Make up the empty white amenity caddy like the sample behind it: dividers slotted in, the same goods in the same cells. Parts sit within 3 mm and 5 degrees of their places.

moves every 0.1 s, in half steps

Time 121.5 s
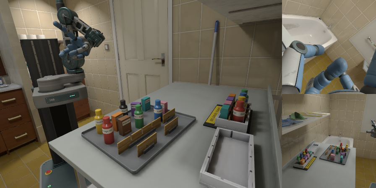C517 R418501427480527406403508523034t500473657i625500637m500526658r525500611e390447507

Rr500500494 B500500564
R501500502r500500494 B500500568
Rr500500494 B500500568
Rr499500494 B500500563
Rr499500494 B500500554
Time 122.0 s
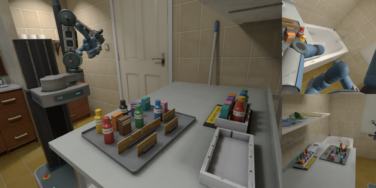C517 R431501445501527404400508501034t500473657i625500637m500526658r524500603e385447518

B500500542
R499500498 B500500527
B501500511
R500500496 B506500501
B517500498
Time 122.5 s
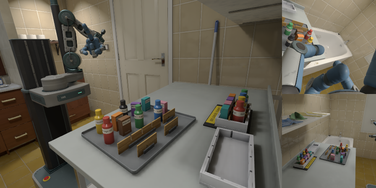C517 R436501451510527404401508492034t500473657i625500637m500526658r524500599e383447520

B530500499
B541500499
B550500499
B557500499
R502500499 B562500500
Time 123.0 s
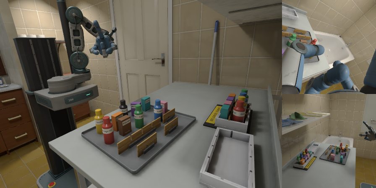C517 R456501435510527404401508492034t500473657i625500637m500526658r524500599e402447506

B564500500
B563500500
B559500499
B553500499
B545500500
